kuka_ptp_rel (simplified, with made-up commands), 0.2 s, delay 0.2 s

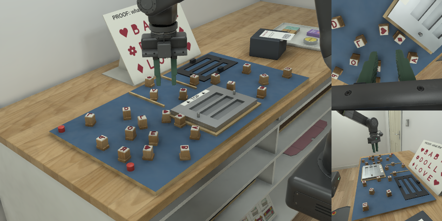R joints -21 31 87 1 63 71, 526 108 146, -1 1 -100, -78 -63 1, 28. Torso joints 459. Camera -111 864 604, 57 -67 -48, -77 -63 -4

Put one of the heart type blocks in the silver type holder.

PTP_REL {A1 0.02, A2 0.07, A3 -0.08, A4 0.01, A5 0.03, A6 -0.02}
